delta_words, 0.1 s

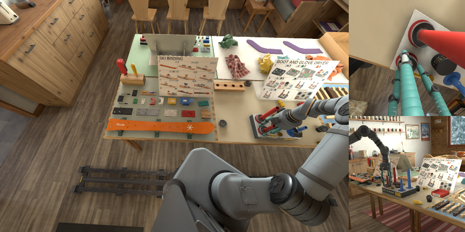R 603 753 262, 0 100 0, 43 0 90, 59. Base. Camera 826, 0 90 44, 100 0 0

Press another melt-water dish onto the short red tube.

R down 1 tipaway 0 open 8
